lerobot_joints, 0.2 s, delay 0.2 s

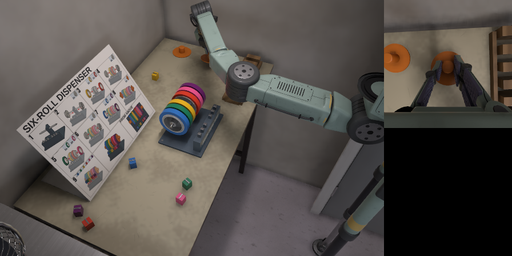R joints -26 92 83 61 76 79 41, 902 -145 67, 10 -38 -92, -97 -25 0, 26. Torso joints 614. Base. Camera 180 765 864, 45 -49 -74, -74 -67 -1
{"j1.pos": -25.7, "j2.pos": 92.3, "j3.pos": 83.5, "j4.pos": 60.8, "j5.pos": 76.2, "j6.pos": 79.4, "j7.pos": 40.8, "grip.pos": 22, "t1.pos": 614.4, "forward.pos": 0.0, "left.pos": 0.0, "turn_left.pos": 0.0}

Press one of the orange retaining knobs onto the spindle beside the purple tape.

{"j1.pos": -24.3, "j2.pos": 98.5, "j3.pos": 89.7, "j4.pos": 61.6, "j5.pos": 79.1, "j6.pos": 90.2, "j7.pos": 37.0, "grip.pos": 0, "t1.pos": 614.5, "forward.pos": 0.0, "left.pos": 0.0, "turn_left.pos": 0.0}
